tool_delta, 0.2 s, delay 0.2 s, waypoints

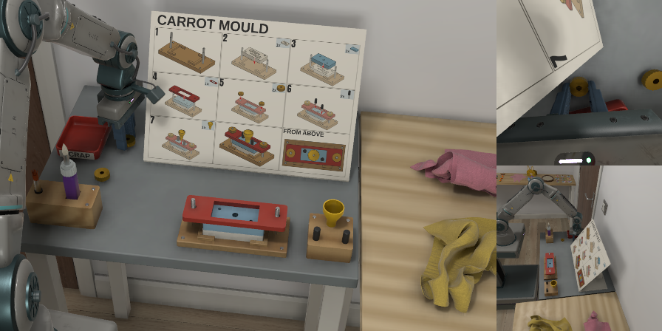R -226 968 1145, 2 100 1, -36 1 -93, 27. Base. Camera 982, 2 67 74, 100 -3 0

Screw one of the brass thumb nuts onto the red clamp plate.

R504514460500500500473 B500500500
